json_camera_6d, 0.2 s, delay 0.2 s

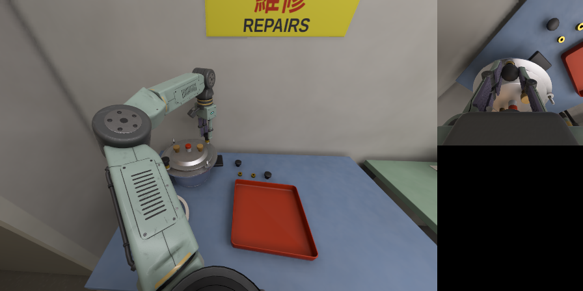R -56 -57 694, 0 79 61, 70 44 -57, 32. Base. Camera 561, 0 -79 -61
{"arm": {"position": [-0.056, -0.057, 0.694], "rotation": [0.714, -0.428, 0.554, 0.700, 0.436, -0.566], "gripper": 0.032}, "base": [0.000, 0.000, 0.000]}

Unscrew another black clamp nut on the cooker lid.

{"arm": {"position": [-0.056, -0.056, 0.694], "rotation": [0.677, -0.450, 0.582, 0.736, 0.413, -0.537], "gripper": 0.047}, "base": [0.000, 0.000, 0.000]}
